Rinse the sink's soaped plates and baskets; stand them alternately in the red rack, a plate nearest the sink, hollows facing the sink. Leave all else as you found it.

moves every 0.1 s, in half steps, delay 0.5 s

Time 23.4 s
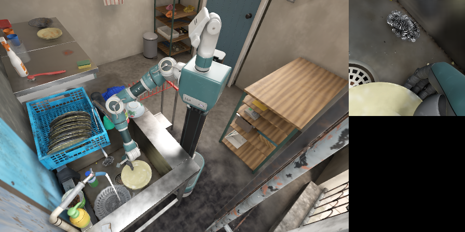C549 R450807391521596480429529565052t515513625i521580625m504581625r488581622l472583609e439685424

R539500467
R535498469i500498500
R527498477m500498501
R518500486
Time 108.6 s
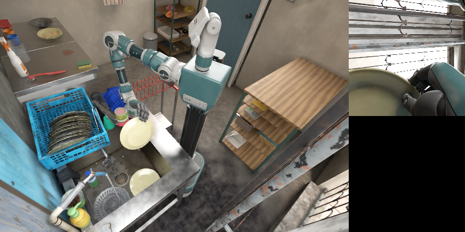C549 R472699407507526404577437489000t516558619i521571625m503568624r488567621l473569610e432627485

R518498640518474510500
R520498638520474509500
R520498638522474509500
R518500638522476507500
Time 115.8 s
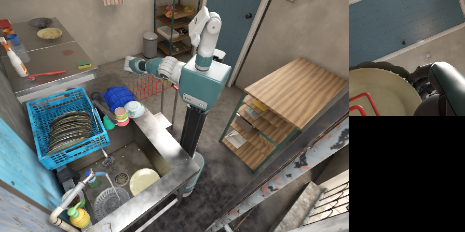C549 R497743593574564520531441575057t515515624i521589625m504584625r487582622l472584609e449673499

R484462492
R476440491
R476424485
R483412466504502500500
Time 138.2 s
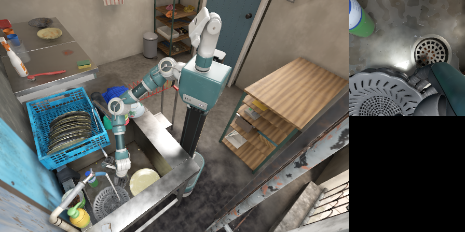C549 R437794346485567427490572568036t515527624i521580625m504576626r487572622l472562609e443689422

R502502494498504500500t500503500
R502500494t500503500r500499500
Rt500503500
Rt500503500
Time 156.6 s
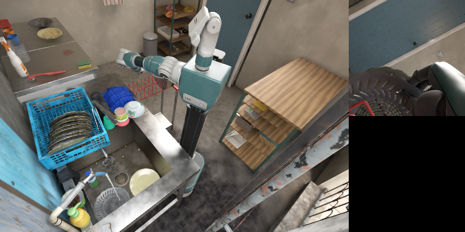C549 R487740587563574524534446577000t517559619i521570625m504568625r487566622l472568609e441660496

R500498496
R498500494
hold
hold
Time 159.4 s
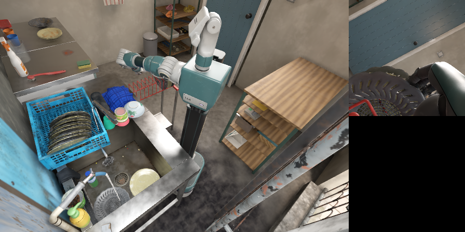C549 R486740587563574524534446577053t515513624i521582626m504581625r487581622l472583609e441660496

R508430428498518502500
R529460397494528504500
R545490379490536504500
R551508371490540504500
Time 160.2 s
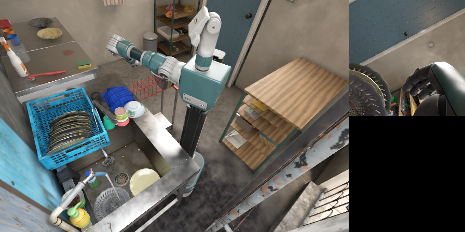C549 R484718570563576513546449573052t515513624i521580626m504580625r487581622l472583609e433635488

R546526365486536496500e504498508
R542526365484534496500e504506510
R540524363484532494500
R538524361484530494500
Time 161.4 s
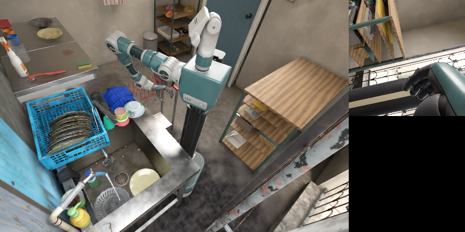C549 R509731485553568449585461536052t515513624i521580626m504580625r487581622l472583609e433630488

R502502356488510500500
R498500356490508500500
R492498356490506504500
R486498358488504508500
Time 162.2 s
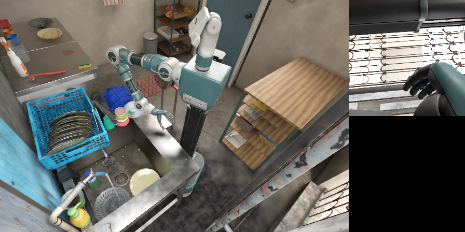C549 R511733425543556429589462525052t515513624i521580626m504580625r487581622l472583609e432649487

R461518377481486539500
R459528391483482544500
R458538409485478550500
R458544427485472554500
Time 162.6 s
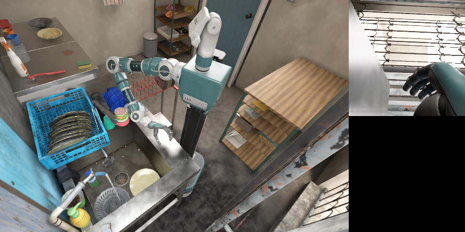C549 R507733399538553424592472527052t515513624i521580626m504580625r487581622l472583609e432661479

R461552449487468556500
R463556463489466556500
R465560479491462554500
R466562489491460554500
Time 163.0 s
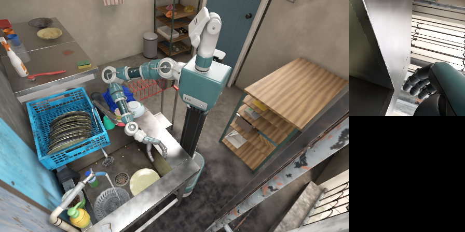C549 R497738371532552421592505540052t515513624i521580626m504580625r487581622l472583609e429668462

R466564499489458554500
R468564505489454552500e507500454
R470564511489452550500e507504460
R470562513489450548500e509508468
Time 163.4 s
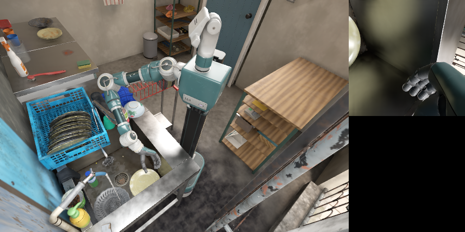C549 R489750361529557423570542557052t515513624i521580626m504580625r487581622l472583609e427668445

R470562519487448544500e509514478
R471560523487446542500
R473558527489444540500
R471554527489442538500
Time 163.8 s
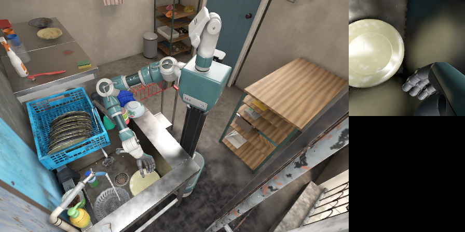C549 R482763361531562428529566569052t515513624i521580626m504580625r487581622l472583609e428668435

R473552525491442536500
R475548525491444534500
R483536520493454526500e506508494
R488524516494466518500
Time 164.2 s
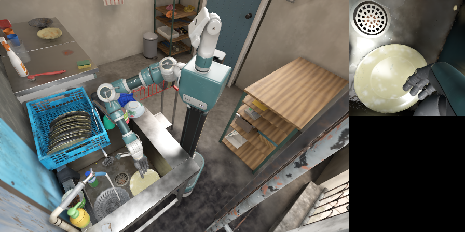C549 R476776365537567435480574565052t515513624i521580626m504580625r487581622l472583609e430671430

R494512508498482510500
R500504506500494504500
hold
hold
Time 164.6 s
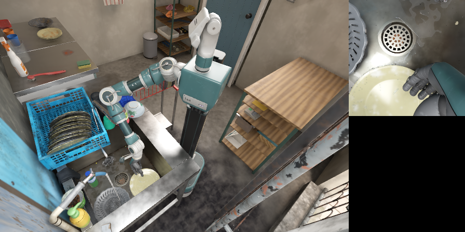C549 R470787371544573447440568543052t515513624i521580626m504580625r487581622l472583609e432675429

hold
R502500500
hold
hold
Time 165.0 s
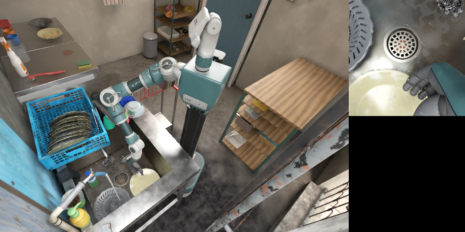C549 R469790372546574452431564534052t515513624i521580626m504580625r487581622l472583609e432675428

hold
hold
hold
hold
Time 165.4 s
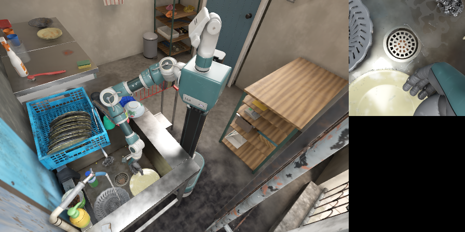C549 R469790372546575452431564534052t515513624i521580626m504580625r487581622l472583609e432675428

hold
hold
hold
hold
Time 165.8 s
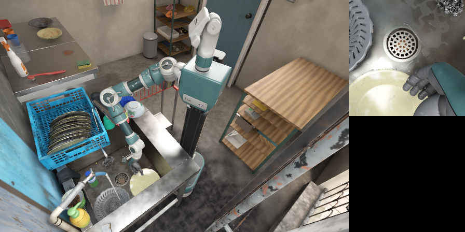C549 R469790372546575452431564534052t515513624i521580626m504580625r487581622l472583609e432675428

hold
hold
hold
hold
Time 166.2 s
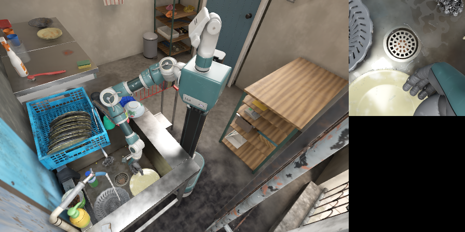C549 R469790372546574452432564534052t515513624i521580626m504580625r487581622l472583609e432675428

hold
hold
hold
hold
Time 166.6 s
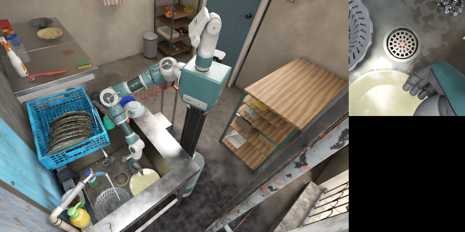C549 R469790372546574452431564534052t515513624i521580626m504580625r487581622l472583609e432675428

hold
hold
hold
hold
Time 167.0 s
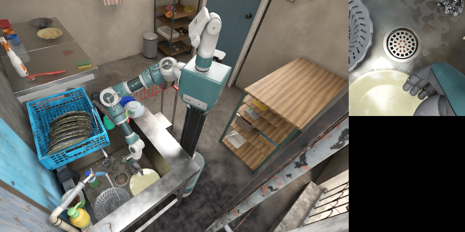C549 R469790372546574452431564534052t515513624i521580626m504580625r487581622l472583609e432675428

hold
hold
hold
hold
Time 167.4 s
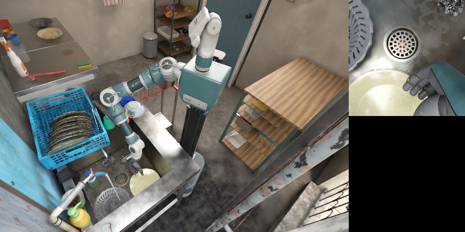C549 R469790372546574452431564534052t515513624i521580626m504580625r487581622l472583609e432675428

hold
hold
hold
hold
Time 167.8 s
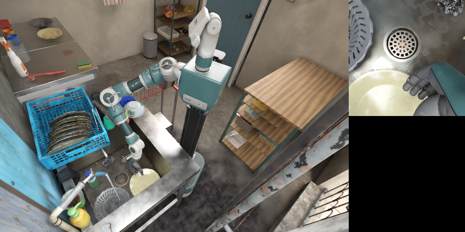C549 R469790372546574452431564534052t515513624i521580626m504580625r487581622l472583609e432675428

hold
hold
hold
hold
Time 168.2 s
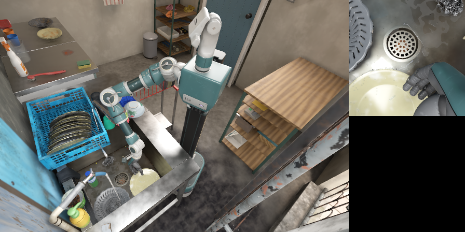C549 R469790372546575452431564534052t515513624i521580626m504580625r487581622l472583609e432675428

hold
hold
hold
R498500504502506504500
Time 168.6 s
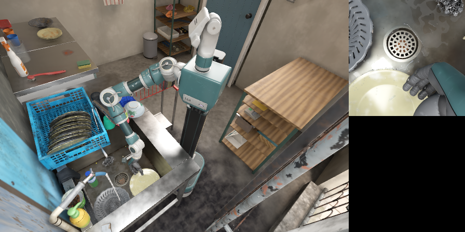C549 R469790372546574452431564534052t515513624i521580626m504580625r487581622l472583609e432675428

R496504508502514508500
R492510516504524512500
R489514520506534516500
R487516522508538518500
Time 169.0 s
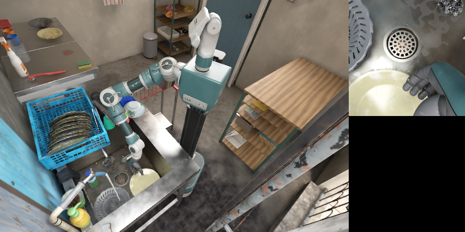C549 R469790372546574452431564534052t515513624i521580626m504580625r487581622l472583609e432675428

R489518520508538518500
R492526516508532516500
R494534510506524512500
R500538502
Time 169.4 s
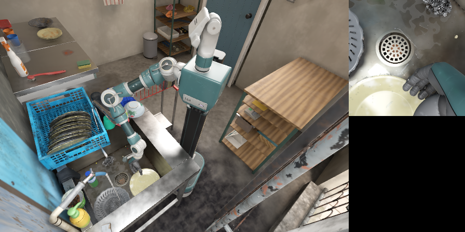C549 R467791375535578449433559544052t515513624i521580626m504580625r487581622l472583609e433677429

R504538500500504502500
R504528498e516514486
R504516498e510506488
hold
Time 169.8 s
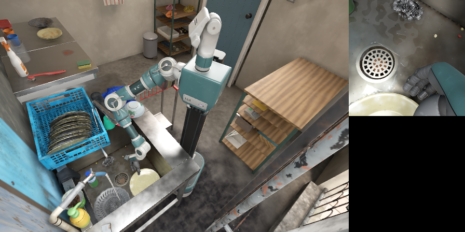C549 R464796378515584448439549562052t515513624i521580626m504580625r487581622l472583609e437684428

hold
hold
hold
R502500500
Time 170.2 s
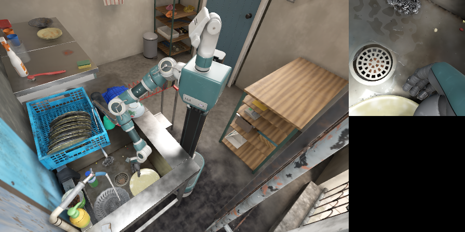C549 R464803378510585448441547566052t515513624i521580626m504580625r487581622l472583609e441689425

R502500502
R502500504
hold
hold
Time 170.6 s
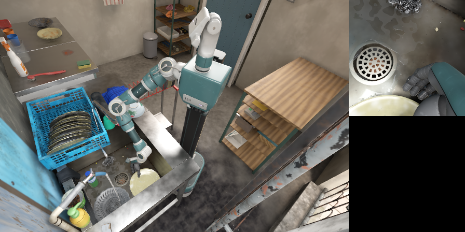C549 R464804378510585448441547566052t515513624i521580626m504580625r487581622l472583609e442689424

hold
Ri500505500m500506500r500506500l499493501
hold
Rl499493501
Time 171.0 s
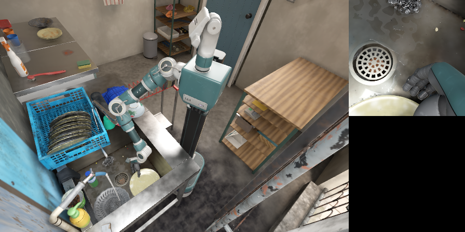C549 R464804378510585448441547566052t515513624i521580626m504580625r487581622l472583609e442689424

Rm500502500l500493500
Rl500493500
Rl500493500
Rl500493500
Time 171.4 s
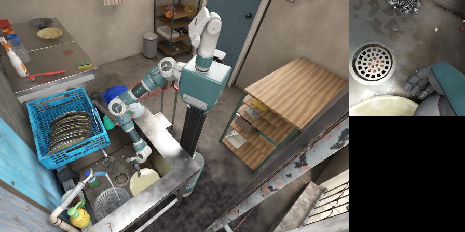C549 R464804378510585448441547566055t515513624i521583626m504583625r487584622l471580610e442689424

Rl500493499
Rl501493499
Rl501494499
Rl502494499
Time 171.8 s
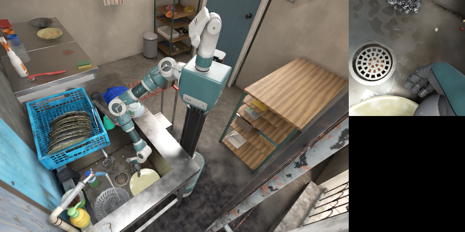C549 R464804378510585448441547566058t515513624i521585626m504586625r487587622l471571610e442689424

Rl502494498
Rl502494498
Rl502494498
R502498500l503495498
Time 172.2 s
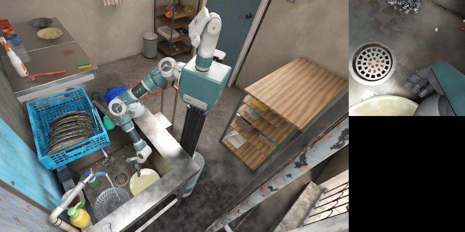C549 R464804378510585448441547566058t515513624i521585626m504586625r487587622l471562610e442689424

R502492500498500500500l503495498
R504486498496498500500
R504480496494496500500
R504478496492494498500
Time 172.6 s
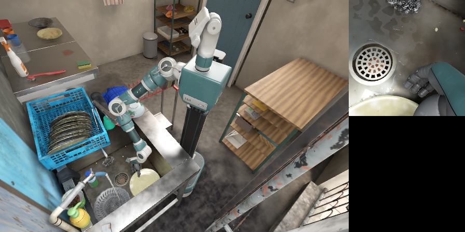C549 R464804378510585448441547566058t515513624i521585626m504586625r487587622l473556608e442689424

R504478496490490492500
R508480496488486488500
R508482494486480484500
R508482494485474480500
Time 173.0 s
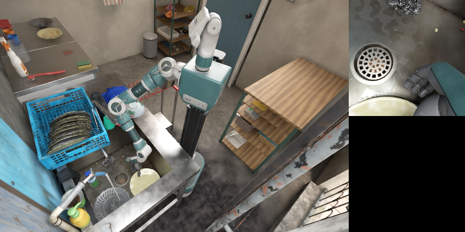C549 R464802378510584447440548564058t515513624i521585626m504586625r487587622l476551606e441688425

R508482492485468474500
R508484490487464472500e481476523
R508488492489468476500e487482520
R506492494492476482500e492488512
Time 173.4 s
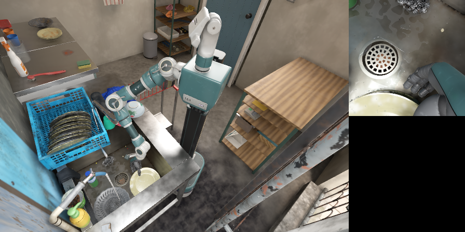C549 R465798377520579442439556555058t515513624i521585626m504586625r487587622l476551606e438685429

R504494496496486490500e496494504
hold
hold
hold
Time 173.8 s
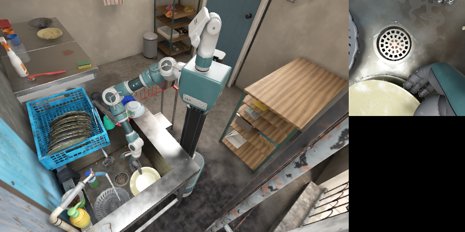C549 R467795376543569441439570537058t515513624i521585626m504586625r487587622l476551606e433680434

Rt500504500i500497500m500496500r500497500l496508503
R504502502t500506500i500495500m500495500r500496500
Rm500495500r500496500
R504502502500502500500t500505500i500495500m500495500r500495500
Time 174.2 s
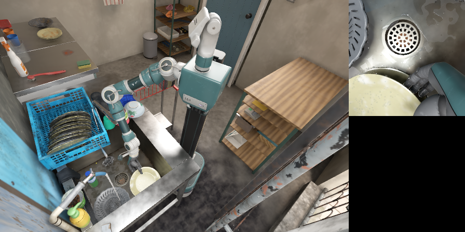C549 R468793375556562445442576527058t515513624i521585626m504586625r487587622l476550606e432678436

Rt500505500i500495500m500495500r500495500
R504502502500502500500i500495500m500495500r500495499l501500500
R504504500500502500500t500504500i500501500m500495500r500495499
R506504500500502500500t500504500m500495500r500495500
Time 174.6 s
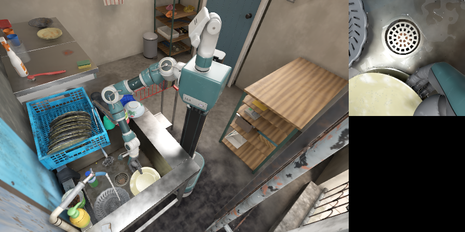C549 R468794375555562445442576527050t515517624i521582626m504583625r487584622l472558609e432678436

R506502500500502500500t500504500m500495500r500495500
R506502500500504500500t500505500m500499500r500495500
R506502500t500505500m500501500r500495500
R506502498498502500500t500505500r500495500
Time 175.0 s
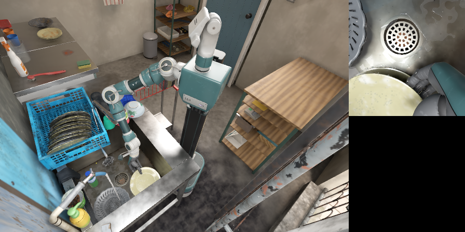C549 R468794375555562444442576528040t515522625i521577626m504577625r487578622l472559609e433679436

R506502498498502500500t500504500r500495500
R506502498t500504500r501500500
R506502498500504500500t500504500r500501500
R506502496t500504500
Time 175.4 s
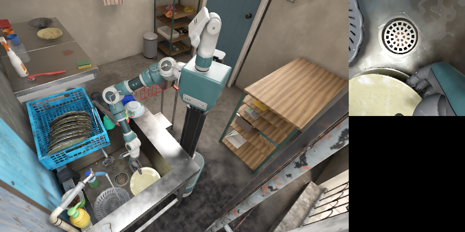C549 R469795375554562443443576530035t515527625i521580626m504574626r487572621l472559609e433680437

R508502496t500504500l501500500
R508502496498504500500t500504500
Rt500504500
R506500496t500504500
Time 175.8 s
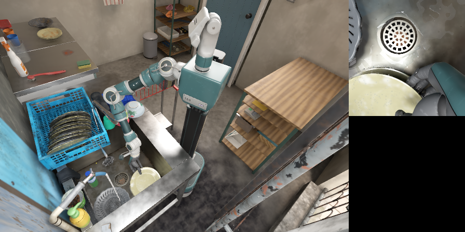C549 R469796376553562443443576530030t515533625i521580626m504575626r488570622l472559609e434681437

Rt500504500
R506500494i500499500r500501500l501502500
Rt500506497i500495499m500497499r501500500l501513500
Rt501515493i500490499m500494499l501513500
